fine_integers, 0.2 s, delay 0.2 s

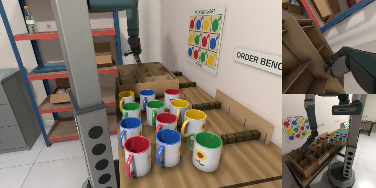R 388 379 121, 31 -5 -95, 33 94 6, 0, tips 14 40 123, 20 51 124, 6 52 125. Base. Camera -190 -738 442, 42 81 -41, 88 -47 -5
38807,37876,12111,4925,27748,71,0,1399,4015,12323,2021,5097,12442,603,5224,12483,0,0,0

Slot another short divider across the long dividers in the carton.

38693,37822,8875,4834,27734,105,0,1840,7356,10476,1933,2741,11119,459,4032,11789,6,0,1
